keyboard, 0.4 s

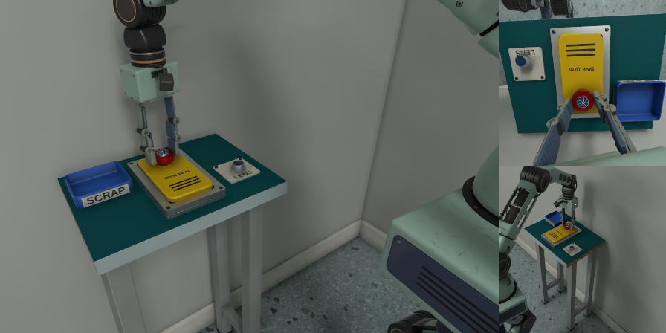R -188 345 658, 1 100 0, -66 0 -75, 47. Camera 406, 0 51 86, 100 0 0

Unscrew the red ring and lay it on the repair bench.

> k1 q48 x6
